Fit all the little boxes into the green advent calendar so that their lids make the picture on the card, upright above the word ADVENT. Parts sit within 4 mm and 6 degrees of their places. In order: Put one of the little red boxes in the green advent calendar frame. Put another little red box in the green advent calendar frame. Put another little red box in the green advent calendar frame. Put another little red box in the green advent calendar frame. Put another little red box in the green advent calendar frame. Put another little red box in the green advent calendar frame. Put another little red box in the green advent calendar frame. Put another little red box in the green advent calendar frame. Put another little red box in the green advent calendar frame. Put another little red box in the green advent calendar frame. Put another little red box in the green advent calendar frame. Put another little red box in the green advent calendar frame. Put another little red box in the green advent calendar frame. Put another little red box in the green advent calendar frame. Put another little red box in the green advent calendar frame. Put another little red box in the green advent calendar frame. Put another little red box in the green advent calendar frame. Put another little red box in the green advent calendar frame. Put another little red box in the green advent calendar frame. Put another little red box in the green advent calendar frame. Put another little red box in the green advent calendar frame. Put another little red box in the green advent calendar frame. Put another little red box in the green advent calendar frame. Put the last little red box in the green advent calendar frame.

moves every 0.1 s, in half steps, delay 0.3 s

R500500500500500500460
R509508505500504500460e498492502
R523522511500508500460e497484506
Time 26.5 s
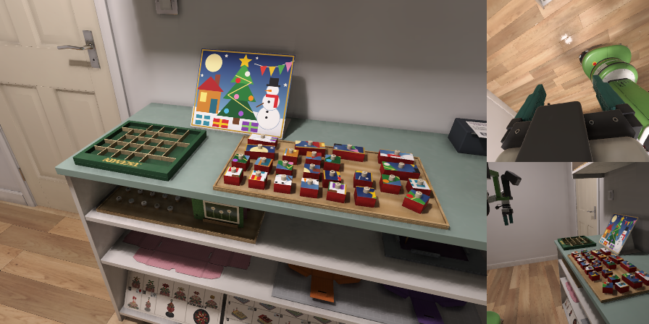C532 R358564335500600500585500447094e355523255

R542536522500518500500e494490517
R561544530500526500460
R578548537500532500460
R589544542500532500460
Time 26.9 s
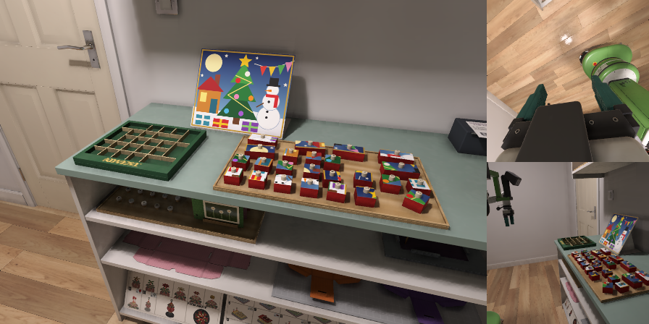C532 R361567337500600500583500444085e354522255

R595544541500532500467
R598544537500534500500e491522580
R600528533500534498500e495514584
R603504532500532498500e498502593
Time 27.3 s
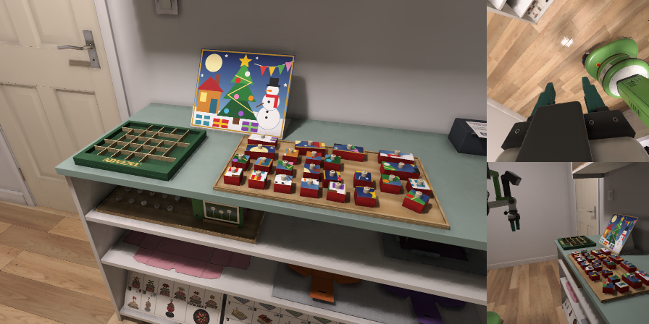C532 R379577345500600500568500426053e352526266

R603492528500532500500
R604490524500534500500
R604490520500532498500
R605494516500532498500
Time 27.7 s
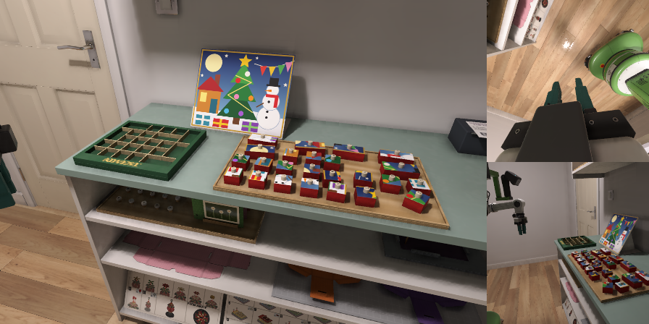C532 R400581352500600499547500412030e351529284

R607496512500534500500
R608498508500532500500e539494614
R607500502500532498500e548492609
R607502498500534498500e558500609
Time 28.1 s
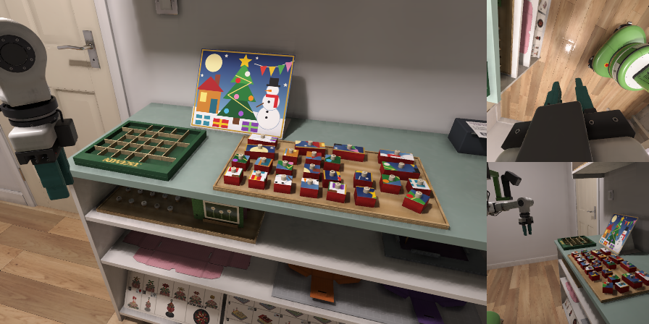C532 R423580356500600499525499403030e354528307

R608504494500534498500e571530606
R606506490500532500500e585552604
R607508486500532500500e592538599
R605510484500532498500e595508589
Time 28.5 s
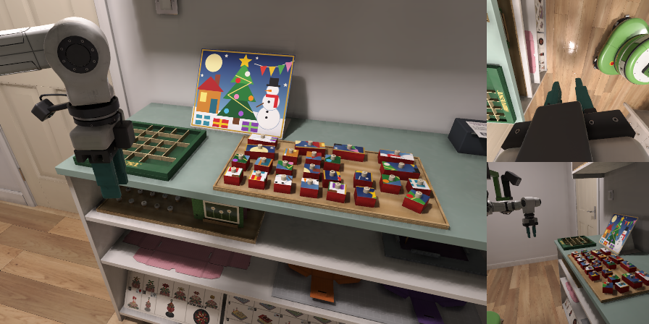C532 R446580356500600500500500400030e365527332

R604512479500532498500
R602514477502534500500
R603516471500534500500
R601516467500532498500
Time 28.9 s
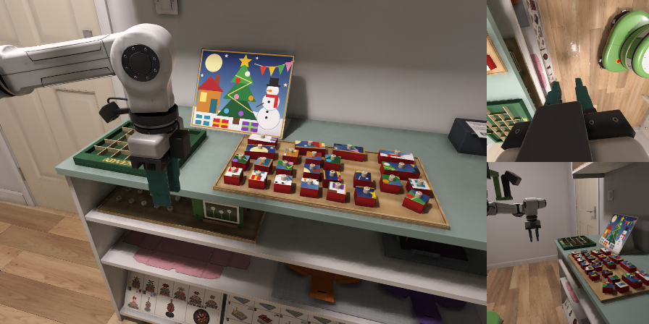C532 R469582353500600499476499403030e384534353

R595518468500532498500e611506543
R585516469500532498500e603502532
R568514473500532500500
R552512477500534500500
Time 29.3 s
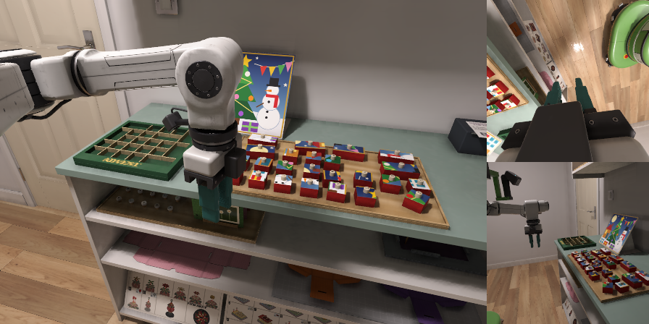C532 R490585347500600500453500412030e408536367

R534508484500530498500
R519502492500522498500
R508500497500512498500
hold
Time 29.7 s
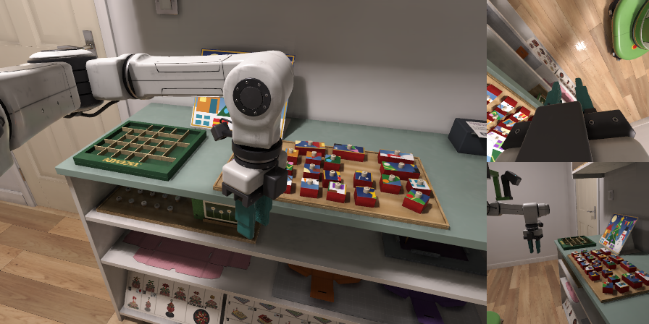C532 R504588341499600500433499426030e427536373

hold
hold
R500494500
R500480500e500478500
R500464500e500460500
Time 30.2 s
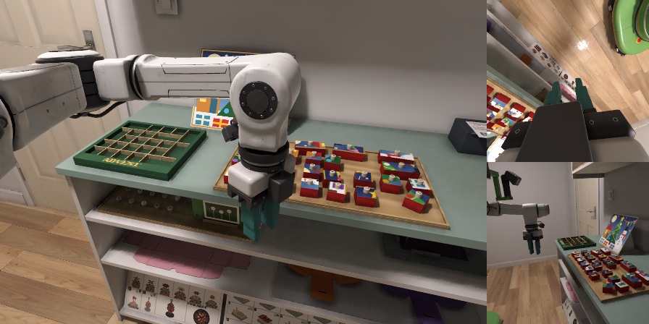C532 R506589341500600500427500431030e430536373

R500452500e500450500
R498446500e502450500
R498450500e502456500
R500460500e502462500
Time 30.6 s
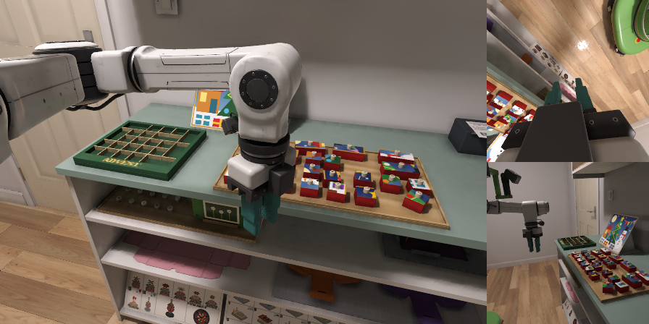C532 R506584341500600500427500431030e430532373

R500466498e500464500
R500468498e500466498
R500480500e500476498
hold
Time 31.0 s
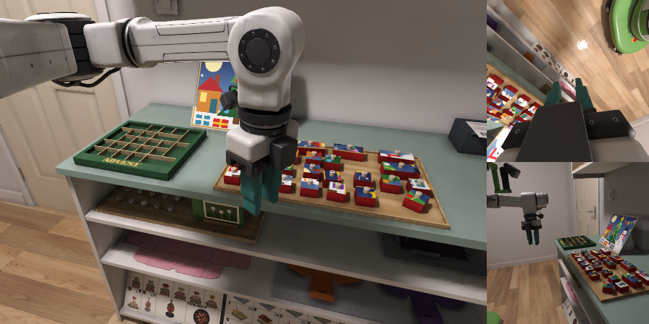C532 R506574341500600500427500431030e430522374

hold
hold
hold
hold
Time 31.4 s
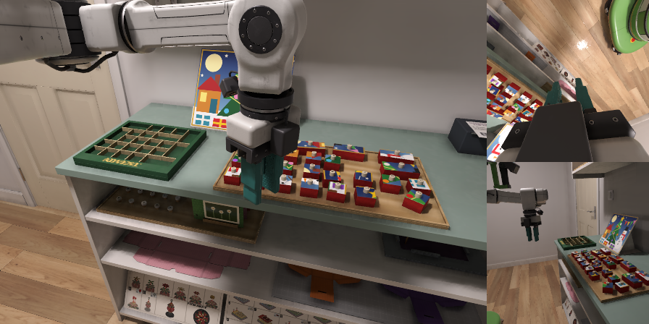C532 R506570341500600500427500431030e430517373

B501500500
B504499502
B508499504
B512499505
B515498507
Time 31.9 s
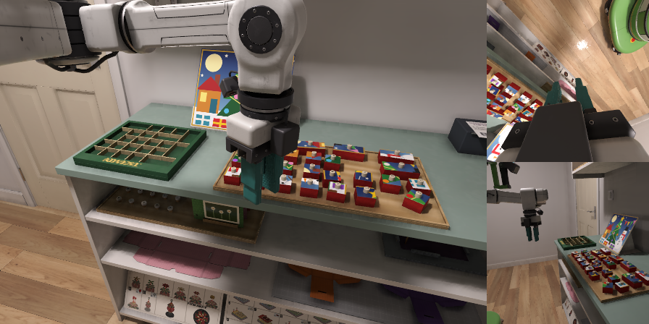C532 R506570341500600500427500431030e430517374

B518497508
B522497509
B526497511
B529497513
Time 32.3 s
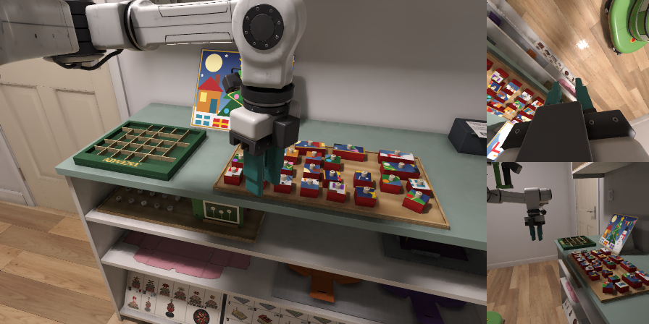C532 R507570347500600500429500430030e430517378

B531496514
B533496515
B535496516
B537495516
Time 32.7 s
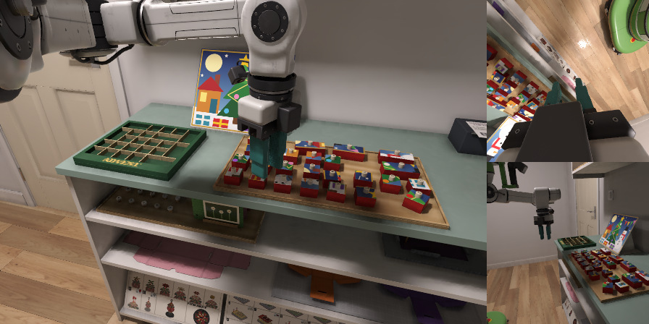C532 R509570359500600500431500428030e432517388

B538495517
B539495517
B539495517
B539495518
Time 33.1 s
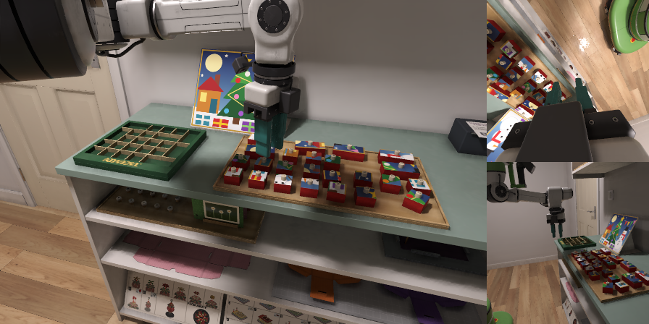C532 R512570377500600500435500424030e433517402

B539496517
B538496517
B537495517
B536495515
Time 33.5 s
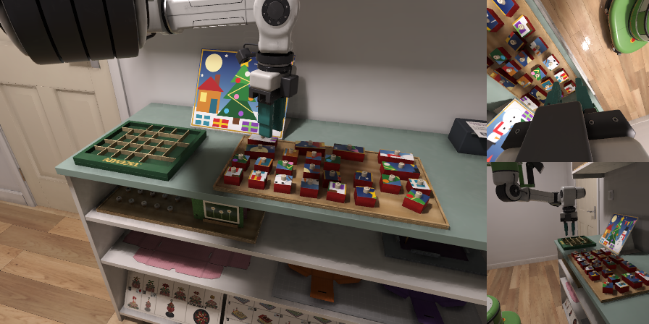C532 R513570396500600500439500421030e434517417

B534496514
B531496514
B529496513
B526497512
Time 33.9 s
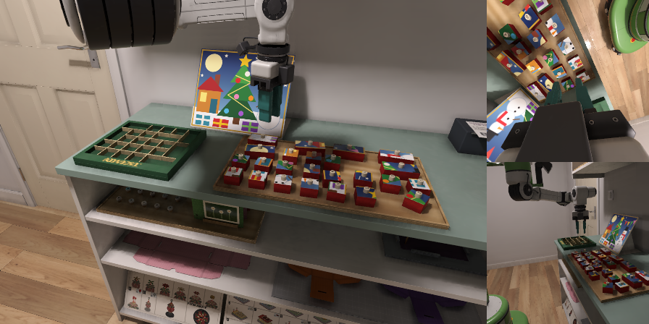C532 R514570415500600500443500418030e434517432

B523498510
B519498508
B515498507
B512498506
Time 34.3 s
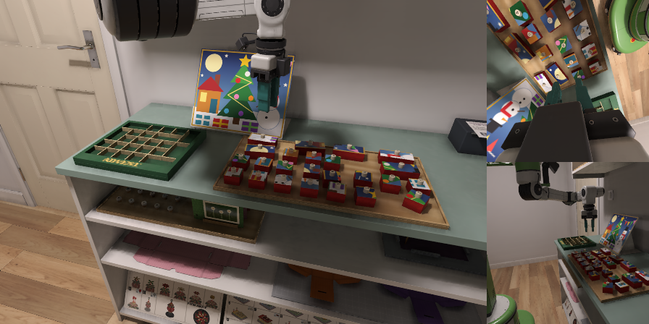C532 R514570430500600500446500416030e433517443

B509498504
hold
hold
hold
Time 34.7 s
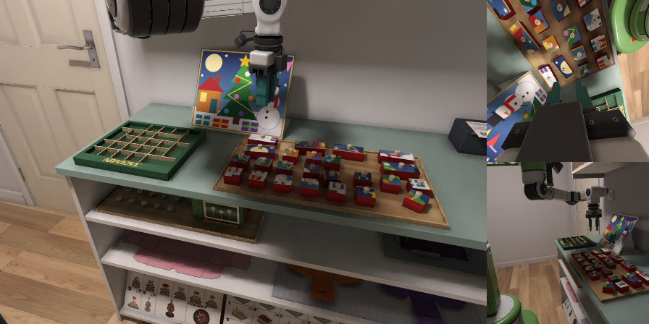C532 R514570438500600500448500414030e432517449

hold
R501500504500494500500
R501502508500486500500
R502514516500476500500
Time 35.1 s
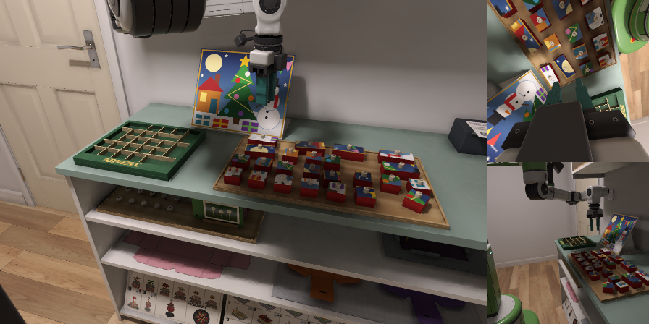C532 R514570439500600500449500414030e432517450

R503528521500468500500
R504550519500464500500
R502568514500464500500
R501576508500470500500
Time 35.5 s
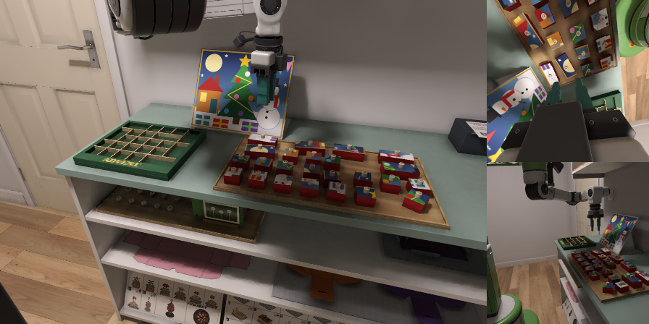C532 R514571441500600500457500410030e432519450

R501574504500480500500e500540488
R500560502500490500500e499528490
R500542500
R500526500
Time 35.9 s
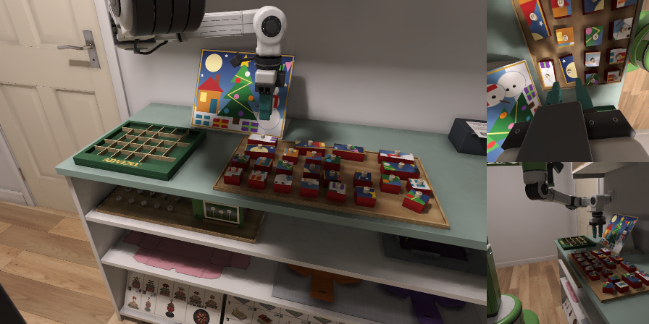C532 R515585444500600500481500402030e432528448

R500514498
hold
R500500500
hold
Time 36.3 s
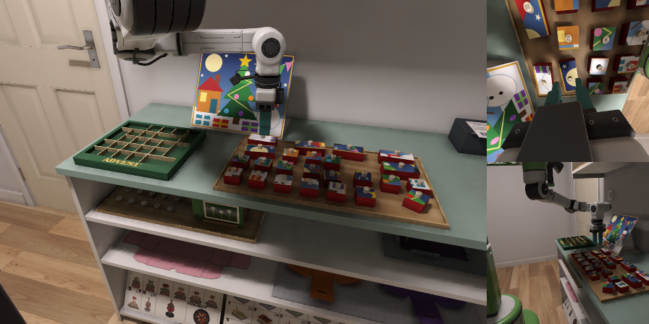C532 R515595445500600500486500401030e432533446

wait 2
R496520497502498500500
R490540499
R488544498
R488536498
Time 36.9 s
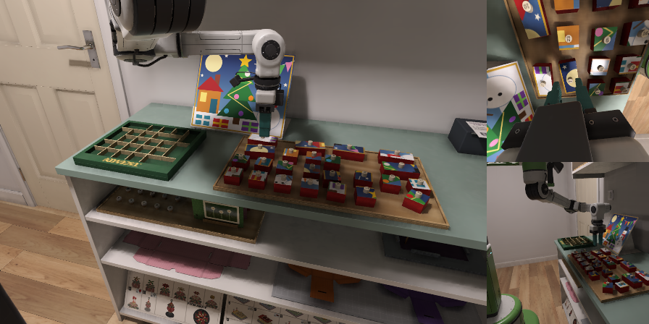C532 R515595445500600500486500401030e432533446

R490528499
R494520499500500500470
R498510500
R500504500
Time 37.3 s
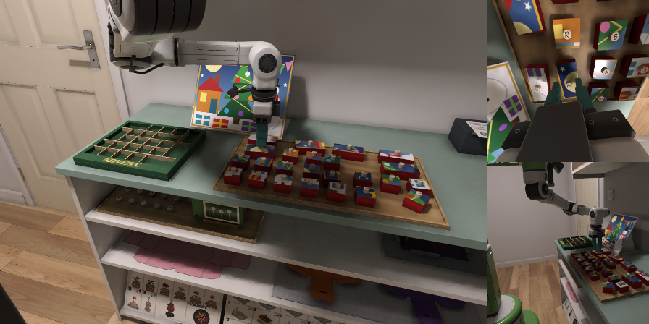C532 R513604444500600500486501401030e430537443

R500502500
hold
hold
hold
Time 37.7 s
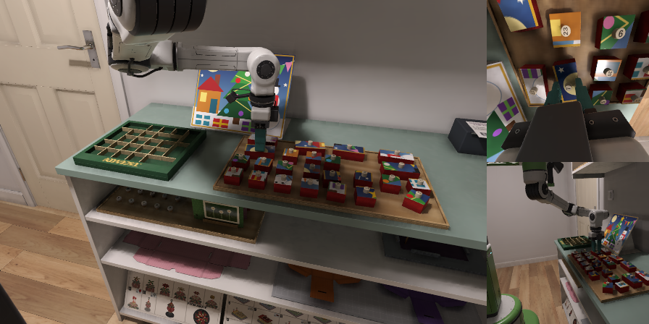C532 R512607444500600500486501401030e429539442

hold
hold
R500482500
R500466500
R500452500
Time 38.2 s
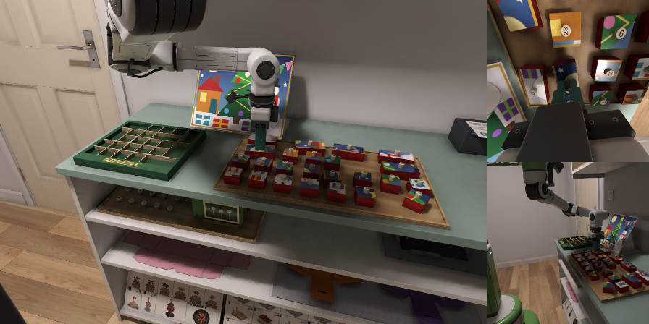C532 R512607444500600500486500401012e429539442

R498448500e496470512
R485452506500502500500e485466506
R468462514
R445474523498502500500
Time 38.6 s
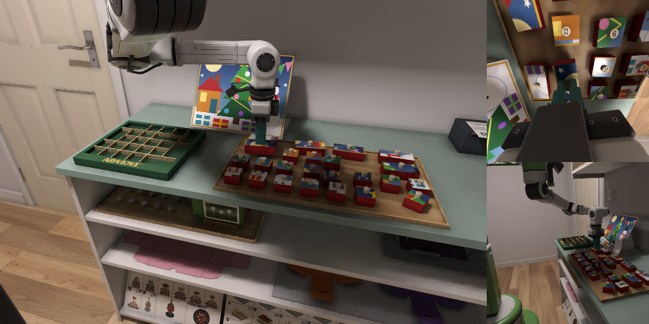C532 R512601444500600501486501401012e429536443

R426486528500504500500
R411494535500504500500
R402498539
R397500543500502502500
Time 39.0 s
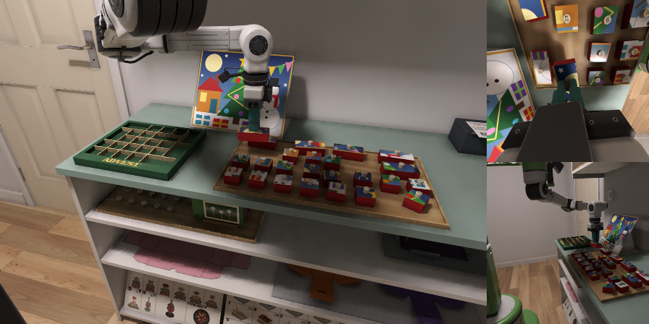C532 R505593447500600500485500401012e422530442

R395500543500504502500e437472445
R395500543500504500500e441472444
R396498541500504500500e447480443
R398498541e456482448
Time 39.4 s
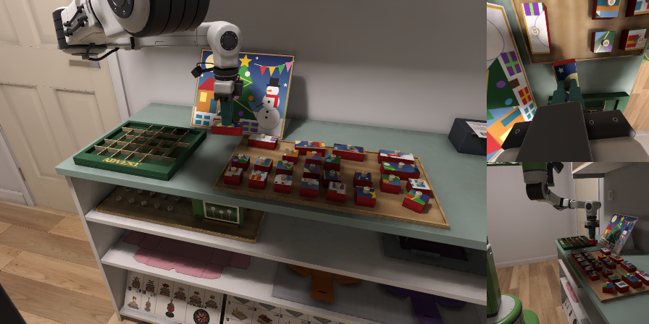C532 R485592455500600500483500401012e406526431

R397500543500502500500e464484453
R397500543500504500500e469486458
R398500541e475488462
R398498541502504500500e480492467
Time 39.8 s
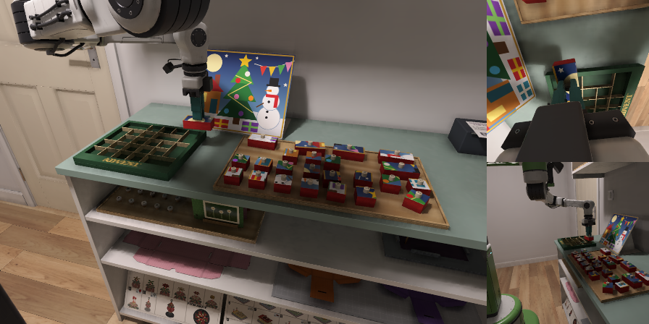C532 R463592465500600500480500402012e395521419

R397500543e485492476
R398500541502502502500e490492485
R400498541500504502500e493494489
R406500538e497498494
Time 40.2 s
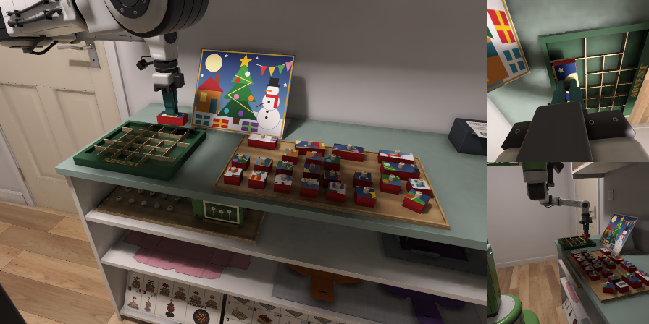C532 R441592474501600500477500403012e389518411

R417504533500502500500
R434508528502504500500
R453508520
R472510510
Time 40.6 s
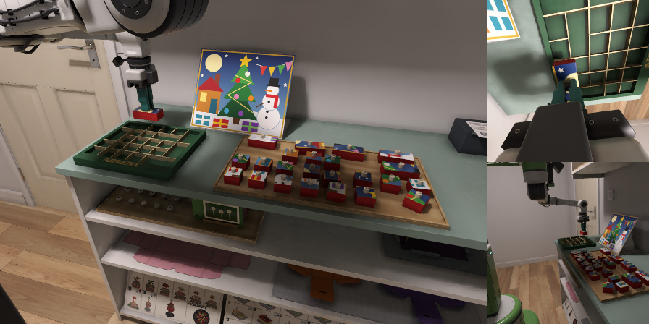C532 R419592483500600500475500403012e388517408

R487510506500502502500
R494508503
R498504500
R500502498
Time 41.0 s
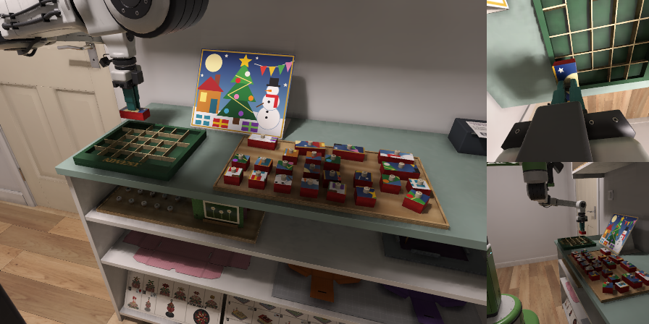C532 R408594487500600500473500404012e388519408

hold
R500500500
hold
hold
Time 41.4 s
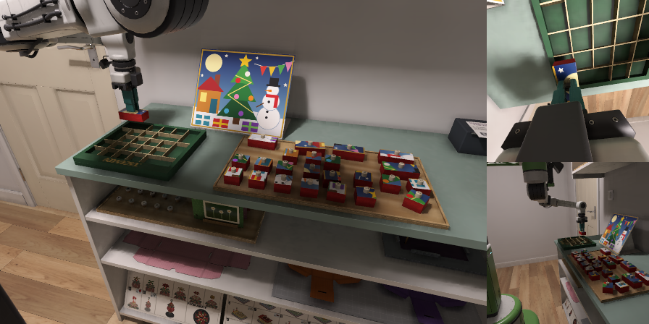C532 R407595487500600500473500404012e388520409

R502510502
R503520504
R504526503e505512505
R504526501e504508503
R502524500
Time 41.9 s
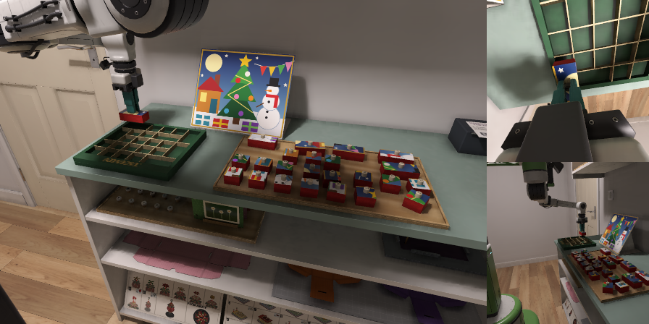C532 R408597488500600500473500404012e389520409

R502522500
R500520500
R500518500
R500512500
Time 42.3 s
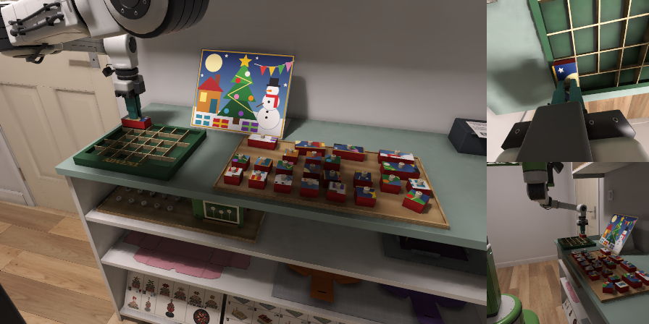C532 R408602488500600500473500404012e390523410

R500508500
hold
hold
R500502500500500498510
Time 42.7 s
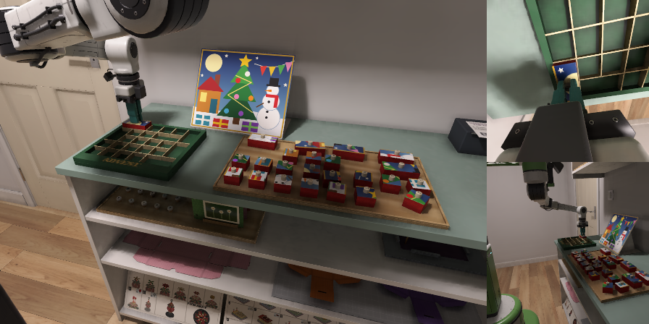C532 R408606488500600500473500404012e391525411

R500502500500500498507
hold
hold
hold
hold
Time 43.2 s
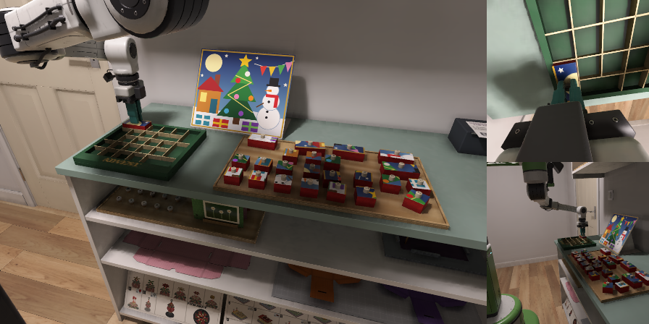C532 R408606488501600500473500404012e391525410

R500496500500500500511
R500484498500496500500
R502472498500492500500
R513466492500484500500
R531466482500480500500
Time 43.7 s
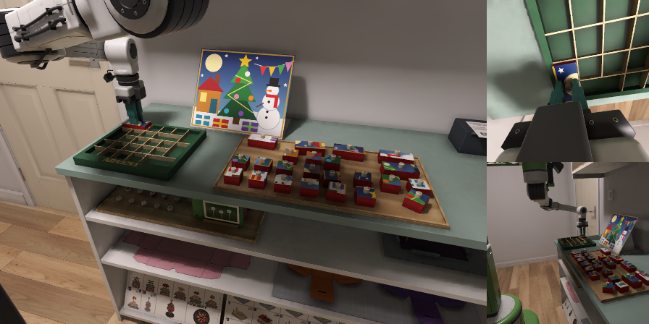C532 R408606488501600500473500404019e391526410

R553474469500476500500e489482489
R572484459500476500500e491486489
R587492449500476500500
R594498444498476500500
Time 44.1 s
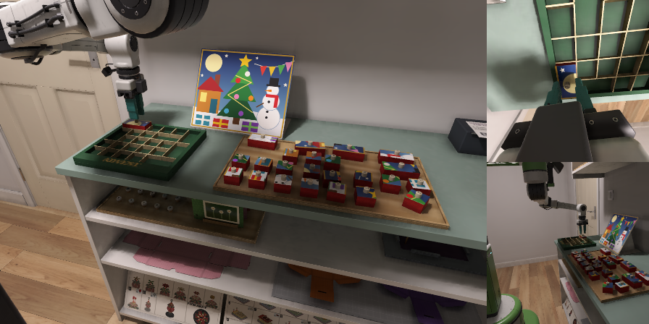C532 R411600486500600500483500401030e389523409

R599500440498476500500
R601500441498474500500e505510507
R598500442500474500500e508510513
R598500442500476500500e513516520
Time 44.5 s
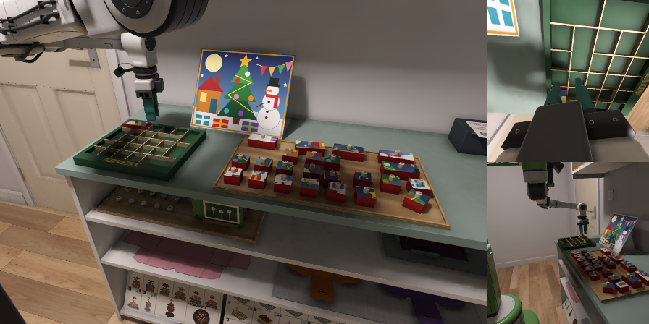C532 R429598476500600501501501400030e388522406

R600500443498476498500e519522525
R598498442498476498500
R599498440498476500500
R598500442500476500500
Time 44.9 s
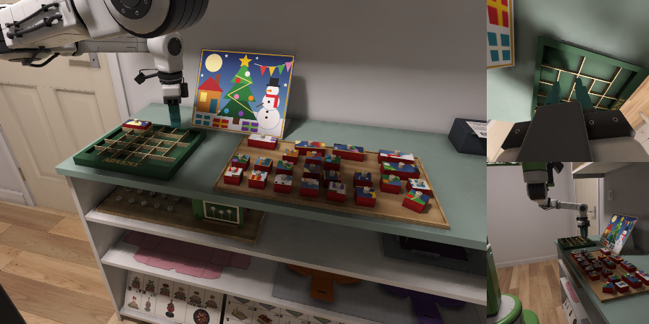C532 R450598464500600501519501402030e390525409

R600500443500474500500
R598500442500474500500
R598500442500476500500
R598498442500476500500e576544554
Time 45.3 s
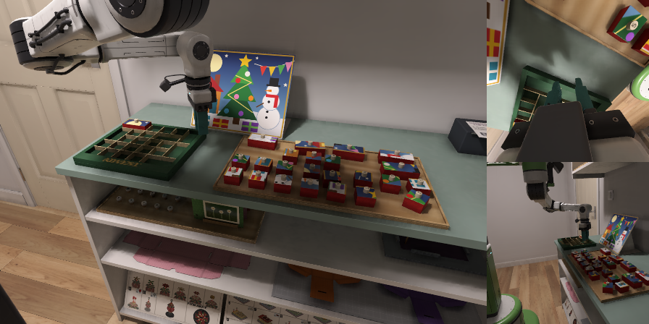C532 R471598451500600500536500407030e396531416

R601498441498476500500e585544556
R600500443498476498500
R598500442500474498500e602532552
R598500442500474500500e609512561
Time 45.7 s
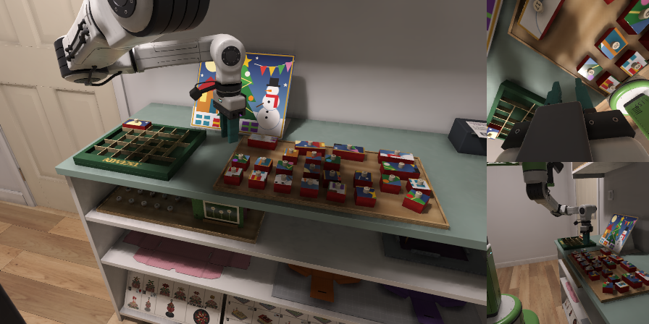C532 R492598439500600501553501415030e410541427

R598500442500476500500e619496562
R599500440500476500500e623502549
R599498440500476500500e628496541
R599498440500476498500e628506523
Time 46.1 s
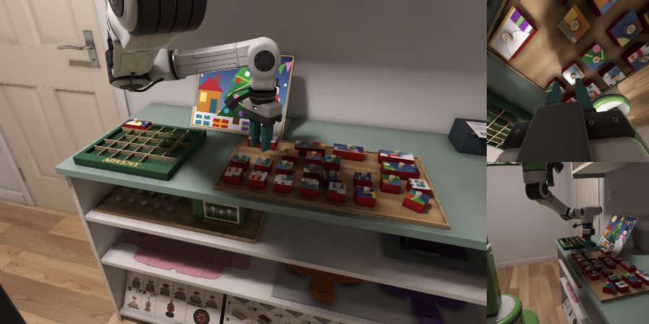C532 R513598426500600500568500426030e432547439

R598498442500476498500e627502513
R598500442498474498500e628496505
R600502445500474498500e624502492
R598504444500476498500e616514475
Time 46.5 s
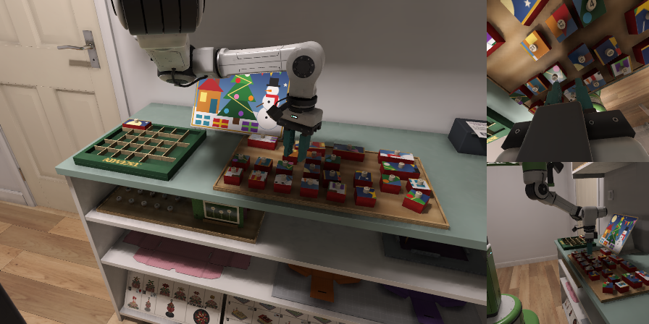C532 R535598413500600501580501439030e460547448

R590508447500476500500e601516469
R579510452500476500500e585516467
R563512464500476498500e562514470
R546512474500476498500
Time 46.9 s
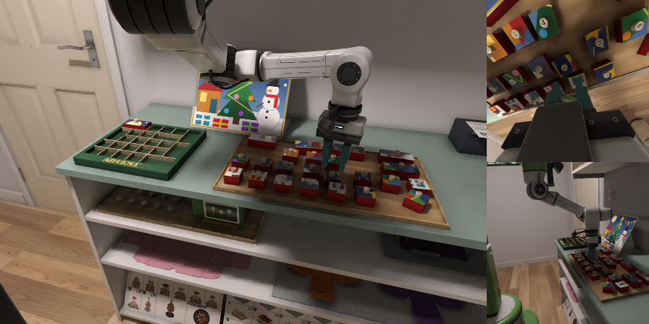C532 R556598401500600500589500455030e487548446

R526510485500480498500
R515506494500486498500
R506504499
hold
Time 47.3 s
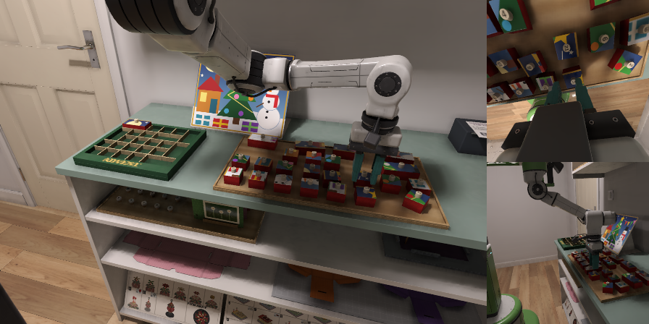C532 R570601393499600500596501472030e502551439

hold
hold
hold
R498514498
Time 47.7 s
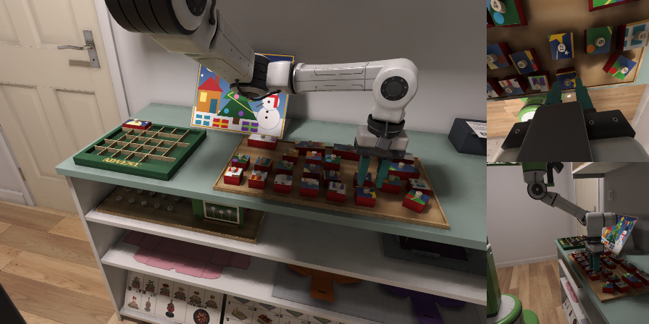C532 R572602392500600500598500478030e504552438

R499526496
R499526496
R500516500500498500470
R500508500
hold
